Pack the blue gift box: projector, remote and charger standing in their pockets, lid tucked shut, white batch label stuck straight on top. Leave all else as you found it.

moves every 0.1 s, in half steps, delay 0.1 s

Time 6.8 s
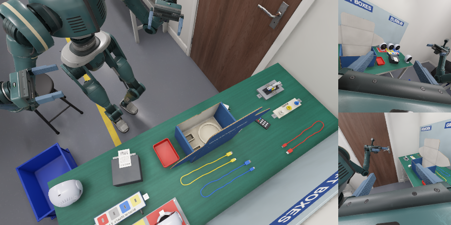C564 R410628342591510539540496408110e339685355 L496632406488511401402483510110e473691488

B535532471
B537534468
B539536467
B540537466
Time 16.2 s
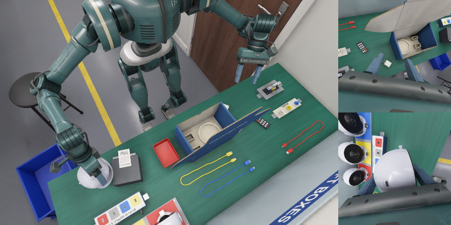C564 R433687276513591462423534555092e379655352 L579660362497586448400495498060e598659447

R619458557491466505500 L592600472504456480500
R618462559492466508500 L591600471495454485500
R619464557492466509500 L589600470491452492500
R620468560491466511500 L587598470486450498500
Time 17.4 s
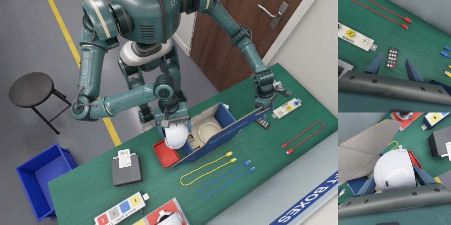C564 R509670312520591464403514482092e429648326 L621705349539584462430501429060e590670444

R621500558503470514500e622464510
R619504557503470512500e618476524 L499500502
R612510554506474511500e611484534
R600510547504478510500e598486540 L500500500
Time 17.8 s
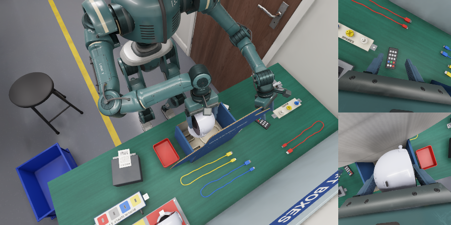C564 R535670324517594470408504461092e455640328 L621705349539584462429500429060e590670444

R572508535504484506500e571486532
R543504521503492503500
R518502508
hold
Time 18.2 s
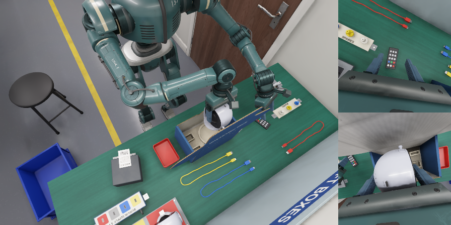C564 R552672332514596474413500450092e472637335 L621705349539584462429500429060e590670444

hold
hold
hold
R503510497500498500500 L503510499
R506526492 L507522494500498500500
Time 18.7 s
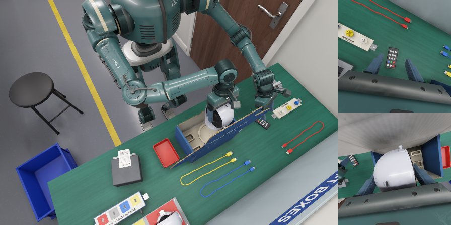C564 R552672332515596475413500450092e472638335 L621706349539584462429500429060e590670444

R507552490 L513544490
R507572490 L519558486497498501500
R505584493 L519564486
R503588497 L515558489500498500500
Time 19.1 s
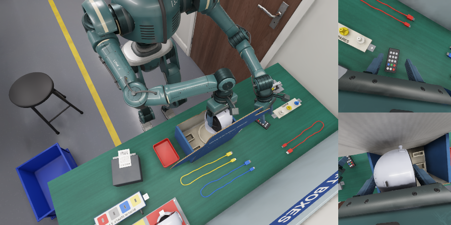C564 R553685330515596475414500449092e471644336 L624716347539584462430499428060e587672441

R500588500 L510544491
R499584502 L506530496500500500475
R499566502 L503514499
R500546500
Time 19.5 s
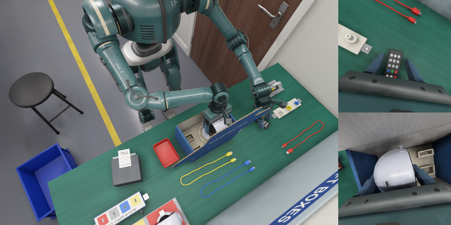C564 R554704330515596475414500449092e470652339 L626724345539584462431500428052e585674438

R500528500
R500520500
R500508500 L500500500498500499493
hold
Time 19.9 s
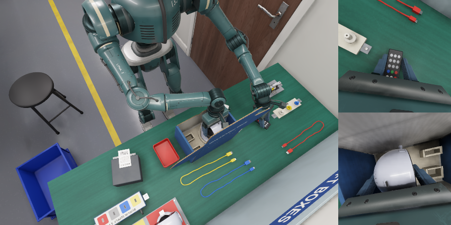C564 R554710329515596475414500449092e470654340 L626724345539584462431500428039e585674439

hold
hold
R500500500500500500510 L497492501
R500498500500500500509 L497484503
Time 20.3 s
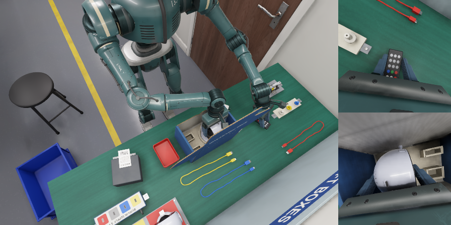C564 R554710329515596475414500449095e470654340 L626724345539584462431499428039e585674439

R499486502 L494470504
R497470501 L491460505502500501500
R497448501 L485454505501502507500
R497428503 L480456507499502513500
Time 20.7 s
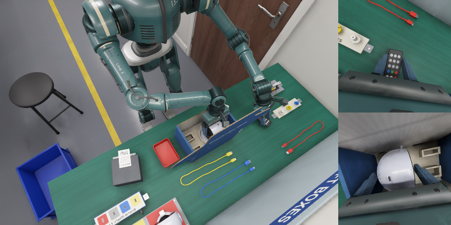C564 R553706330515596475414500449101e470652339 L624718346539584462431499428039e587673440

R493414506 L469464506499506523500
R486412503500500500460 L457472504500508535500
R454428480500498500460 L444466504502506540500
R422448458498494499461 L432460506506502542500
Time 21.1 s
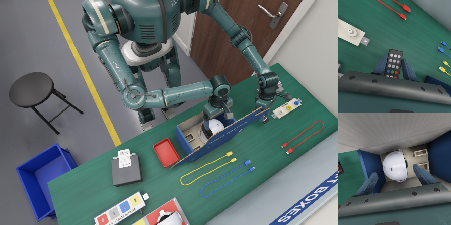C564 R551688330516595475414500449093e469645336 L617710347520590461429485431039e589670442

R401472443498492499500 L423454507512496538500
R394484438498492499500 L419450507517488531500e493496466
R390490436498492499500 L418448509522482525500e489496459
R391488439498490499500 L420448509524480521500e490492457
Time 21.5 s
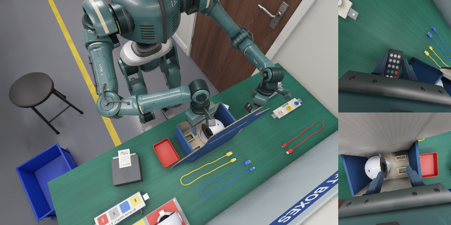C564 R530682318518595474417500444058e450643327 L600700349498595470439475425039e589669438

R391484445496488498500 L421450508523476516500e501476461
R391478454497484497500 L421452506522474514500e512462466
R391470469493476495500 L421452506521472513500e518454468
R405462492492466492500 L420452505519470512500e516452468
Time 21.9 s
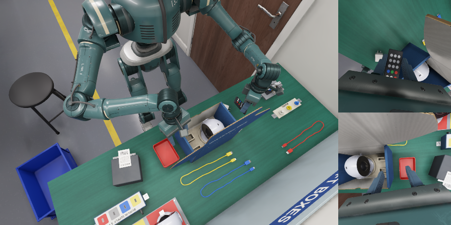C564 R506678307523594474424501436058e424641324 L584689351491598485456482412039e589664430

R458458537491454490500 L419456502519470510500e510452465
R513456577490446487500 L417458502518468510500e507450464
R557462596491446485500 L418464500515468506500e504450465
R580468597492446483500 L417466495511468505500e502450464
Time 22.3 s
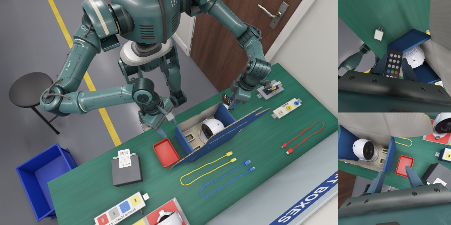C564 R503668320541589479454500411058e408638327 L564679351486599496481493402039e592651421

R589470592494444482500 L416472493509468504500e497452462
R588470590496442483500 L419476492507470503500e491458464
R575468584496448483500e560514493 L431482493506474502500e490464467
R561470576498456484500 L445488492503480503500e491470475
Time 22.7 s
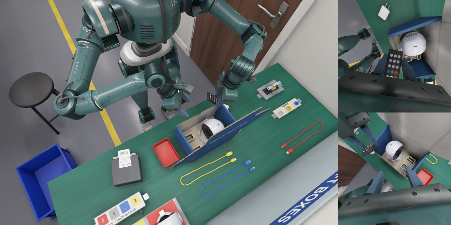C564 R519662337556583494489500401058e417639325 L549674350486599498500498400039e591644415

R541478557500470489500 L464492493503486503500e495478485
R524486536501482494500 L478494495501492503500e498482490
R512494518 L490498498500496500500
L496500498500498500500
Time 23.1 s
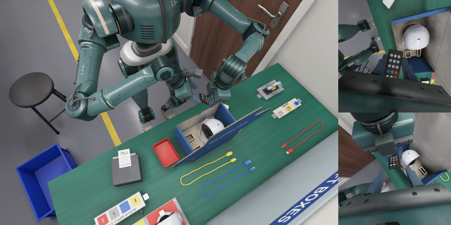C564 R527658347561579505509499400058e426641324 L542673349484599498509500400039e589639411

hold
R499500497 L500500500
R501502498
R508512497
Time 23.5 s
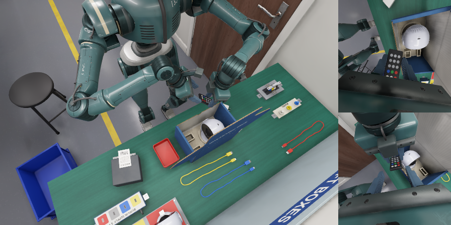C564 R528658348561579505509499400058e427641324 L542673349484599499510500400039e589639410

R517524496
R523534497501500498500
R524536499
R522530500
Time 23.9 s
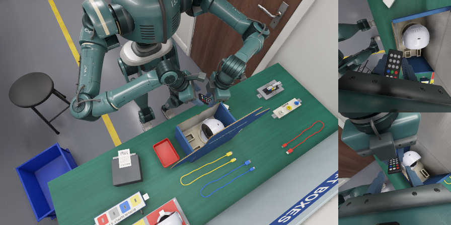C564 R532664347562578505509500400058e429645325 L542673349484599498510500400039e589639410

R519524502
R513514501
hold
hold
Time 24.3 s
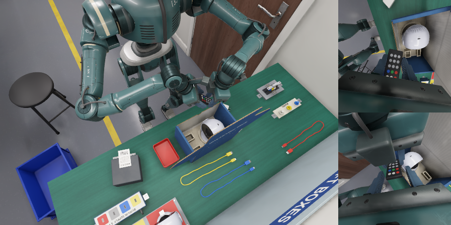C564 R535668347562578505509500400058e431646326 L542673349484599498510500400039e589639410

R497500501500500500477
hold
R500500500
hold
hold
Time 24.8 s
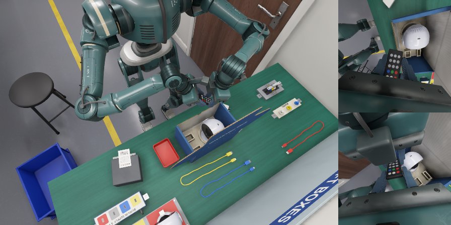C564 R534668347562578506509500400040e431646326 L542673349484599498510500400039e589639410

R501500498500500500493
R501500498500500500493
R501500498500500500504
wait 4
L499500502500502500521
hold
hold
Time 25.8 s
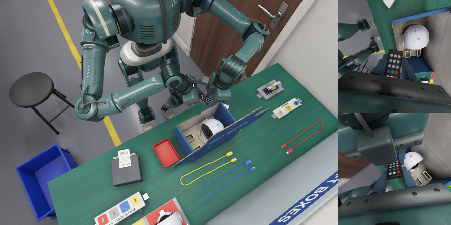C564 R535668347562578506509500400039e431646326 L542672349484599499510500400045e589639410

hold
hold
hold
L506494501
L517484501
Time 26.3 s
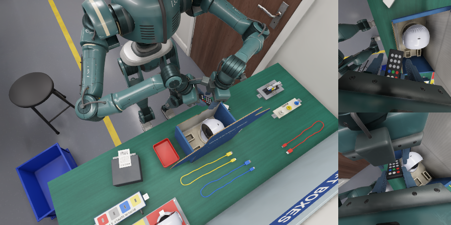C564 R535668347562578506509500400039e431646326 L542672349484599499509500400060e590638411

R496494500 L533470503498502499496e518468514
R487484499 L554454506499508497500e527440523
R483480495498490506500 L557460509501526494500
R484486487497472512500 L541488511498548488500
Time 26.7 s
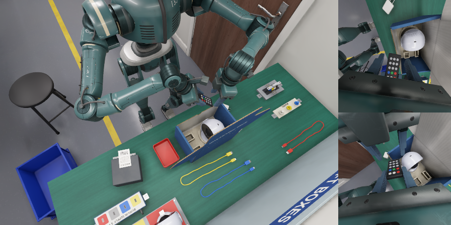C564 R533666347562578506509500400039e430646325 L548667349485599498507499400056e593632413

R490496478497454518500 L527516509498564484500e509476510
R495504472493444521500 L523522508496568483500e509474510
R497510471488440523500 L523520508494568484500
R497510471486440522500 L523520508491568485500
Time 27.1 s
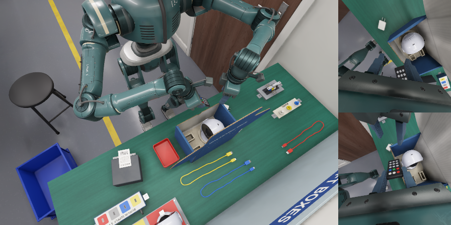C564 R531665343548585519538500407039e433641324 L556667351495600501466499406056e595626415

R498510469483440519500 L523522508489568485500
R497510466481440518500 L524522506488568486500
R498512464479438515500 L522522505487568490500
R499512462477438514500 L522524505486568492500
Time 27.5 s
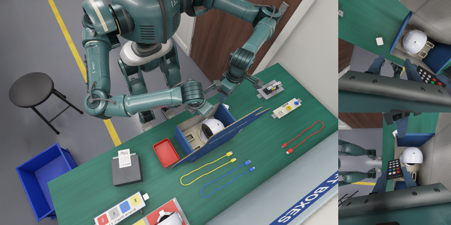C564 R530668335521594525577500437039e447634324 L561672353505600492421499439056e599627422

R499512461476440511500 L521524507483568493500
R500510459475440509500 L519524506483568495500
R501512457473440506500 L517522505484568497500
R504514456474440504500 L516524504483568499500
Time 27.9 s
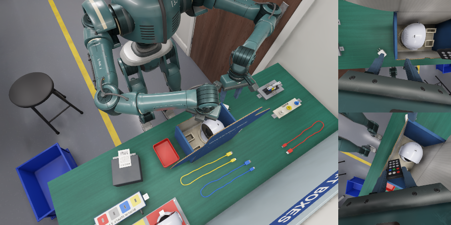C564 R530670328506599516596499472039e453630325 L565677354503598480402498479056e602630430

R504514454474438500500 L516524504482568501500
R505512457473440497500 L515524506483568504500
R506514455474440495500 L516526509483568504500
R509518454475440492500 L516526509484568506500
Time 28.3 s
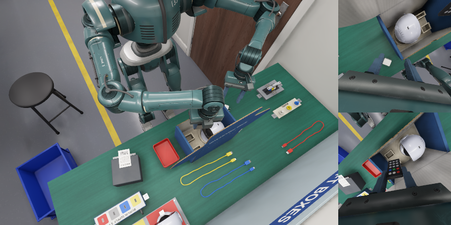C564 R530673318501600498599499516039e456627326 L568682355489595469404498528056e605634441

R509538463480450491500 L515528511485570509500
R505566478489472495500 L515528511485568509500
R501574492496488498500 L516532513486568512500
R501556498 L517532516488570512500e496516494
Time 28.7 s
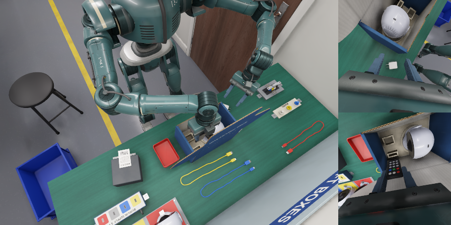C564 R532681311508599486588500548039e453630325 L572688357468590470430499571056e605638448

R500530500 L518536519492570514500
R499512502 L522538520494570515500
L524540521496568516500
R500500500 L525538524496568516500
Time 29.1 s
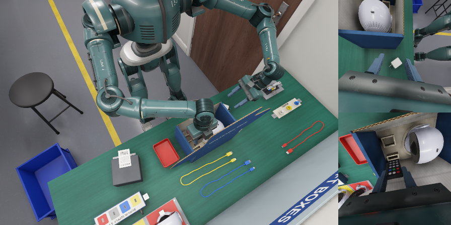C564 R532689311509599485587500550039e452634326 L576695361447583486473499596056e604642444

L525538524497568516500
L525536524500566515500
L521528518502554512500
L516518513501538507500
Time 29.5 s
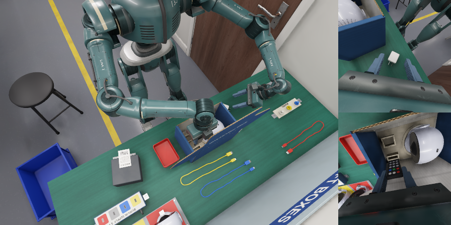C564 R532689311508599485587500550039e452634326 L581703366436576514521500598056e598647430

L509510508500522504500
hold
hold
L500500500501500498500
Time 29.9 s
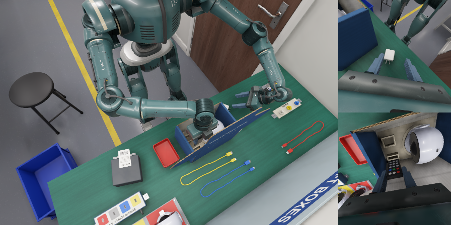C564 R532689311508599485587500550039e452634326 L583706368437573526539501592056e595648423

hold
R501508498 L496506498
R501522492 L490516498
R503538488 L479536498
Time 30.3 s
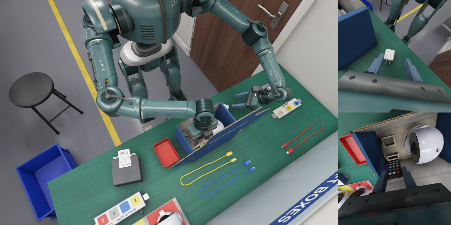C564 R532689311509599485587500550039e452634326 L583706368437573527539500592056e595648423

R502548486 L468554497501502498500
R501548487 L468562499
R501542492 L475558498
R501536498 L484548497
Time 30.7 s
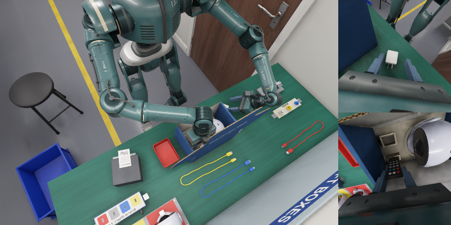C564 R532700308508599486587500550039e454639327 L577718368438573528540499591056e591654421

R500534500 L489536500
R500532500 L494522499500500500475
R500530500
R500522500 L500502500
